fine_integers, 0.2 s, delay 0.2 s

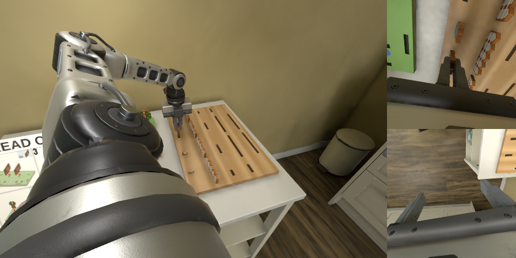R 401 46 347, 0 0 -100, 0 100 0, 110. L 268 616 71, 0 0 -100, 99 -17 0, 7. Base. Head 64 39. Camera 78 77 519, 34 70 -63, 90 -44 0
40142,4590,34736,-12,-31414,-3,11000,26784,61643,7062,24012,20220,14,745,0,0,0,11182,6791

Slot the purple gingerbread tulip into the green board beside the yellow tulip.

40119,4566,34749,-12,-31418,-8,11000,22945,62051,11672,23417,20940,35,42,-8,-2,0,11179,6790
